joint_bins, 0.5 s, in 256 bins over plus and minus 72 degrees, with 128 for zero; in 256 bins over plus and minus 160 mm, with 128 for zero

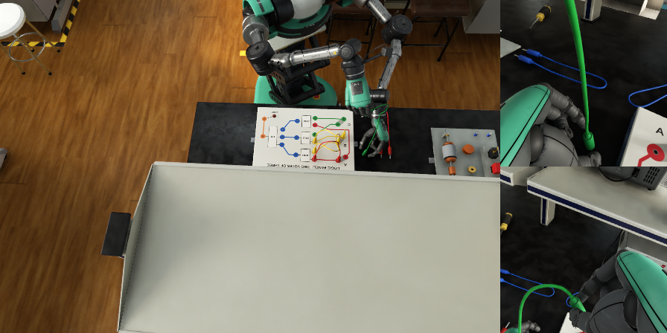R joints 120 23 -73 68 64 -88 78, 690 -93 340, 19 32 -93, 87 -50 1, 1, tips 16 36 124, 16 58 126, 7 44 63, -10 43 57, -22 41 51. L joints 85 20 -78 72 44 -42 93, 720 -46 43, 18 -65 -74, -96 -27 0, 19, tips 15 -24 124, 15 -71 125, 7 -44 74, -10 -40 66, -21 -39 59. Torso joints 163. Base. Camera 1138 -640 1396, -39 10 -92, 42 90 -8

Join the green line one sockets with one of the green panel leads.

128 128 128 128 128 128 128 1 128 128 128 128 128 128 128 128 128 128 128 128 128 128 128 128 127 128 128 128 128 128 43 128 125 128 127 130 128 128 128 128 128 128 128 128 128 128 128 128 128 128
